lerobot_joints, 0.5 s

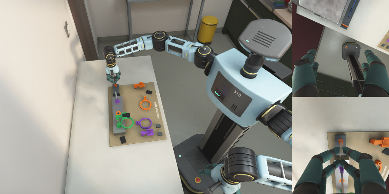R joints 78 74 -86 60 -89 82 9, 461 -591 125, 0 0 -100, -92 39 0, 1, tips 19 -6 130, 19 11 130, -19 4 131, -19 -6 130. L joints 134 56 -114 102 -64 98 -47, 442 264 356, 0 0 -100, 0 -100 0, 112, tips 19 66 131, 19 -66 131, -19 -66 131, -19 66 131. Torso joints 779. Base. Camera 741 283 1066, -32 -53 -78, -86 52 0
{"right_j1.pos": 78.2, "right_j2.pos": 73.7, "right_j3.pos": -85.6, "right_j4.pos": 60.1, "right_j5.pos": -89.3, "right_j6.pos": 82.2, "right_j7.pos": 9.2, "right_grip.pos": 1, "right_thumb_x.pos": 18.6, "right_thumb_y.pos": -6.5, "right_thumb_z.pos": 130.0, "right_index_x.pos": 18.6, "right_index_y.pos": 10.7, "right_index_z.pos": 130.4, "right_middle_x.pos": -18.6, "right_middle_y.pos": 4.3, "right_middle_z.pos": 130.6, "right_ring_x.pos": -18.6, "right_ring_y.pos": -5.8, "right_ring_z.pos": 130.3, "left_j1.pos": 134.5, "left_j2.pos": 56.2, "left_j3.pos": -114.4, "left_j4.pos": 102.3, "left_j5.pos": -64.1, "left_j6.pos": 98.4, "left_j7.pos": -47.2, "left_grip.pos": 100, "left_thumb_x.pos": 18.6, "left_thumb_y.pos": 66.1, "left_thumb_z.pos": 131.0, "left_index_x.pos": 18.6, "left_index_y.pos": -66.1, "left_index_z.pos": 131.0, "left_middle_x.pos": -18.6, "left_middle_y.pos": -66.1, "left_middle_z.pos": 131.0, "left_ring_x.pos": -18.6, "left_ring_y.pos": 66.1, "left_ring_z.pos": 131.0, "t1.pos": 778.6, "forward.pos": 0.0, "left.pos": 0.0, "turn_left.pos": 0.0}

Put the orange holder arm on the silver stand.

{"right_j1.pos": 83.2, "right_j2.pos": 77.1, "right_j3.pos": -82.7, "right_j4.pos": 71.0, "right_j5.pos": -91.6, "right_j6.pos": 90.0, "right_j7.pos": 16.8, "right_grip.pos": 0, "right_thumb_x.pos": 18.6, "right_thumb_y.pos": 15.8, "right_thumb_z.pos": 116.9, "right_index_x.pos": 18.6, "right_index_y.pos": -23.4, "right_index_z.pos": 107.7, "right_middle_x.pos": -18.6, "right_middle_y.pos": -28.8, "right_middle_z.pos": 105.6, "right_ring_x.pos": -18.6, "right_ring_y.pos": 26.1, "right_ring_z.pos": 106.3, "left_j1.pos": 134.5, "left_j2.pos": 56.2, "left_j3.pos": -114.4, "left_j4.pos": 102.3, "left_j5.pos": -64.2, "left_j6.pos": 98.4, "left_j7.pos": -47.2, "left_grip.pos": 100, "left_thumb_x.pos": 18.6, "left_thumb_y.pos": 66.1, "left_thumb_z.pos": 131.0, "left_index_x.pos": 18.6, "left_index_y.pos": -66.1, "left_index_z.pos": 131.0, "left_middle_x.pos": -18.6, "left_middle_y.pos": -66.1, "left_middle_z.pos": 131.0, "left_ring_x.pos": -18.6, "left_ring_y.pos": 66.1, "left_ring_z.pos": 131.0, "t1.pos": 778.6, "forward.pos": 0.1, "left.pos": 0.1, "turn_left.pos": 0.0}
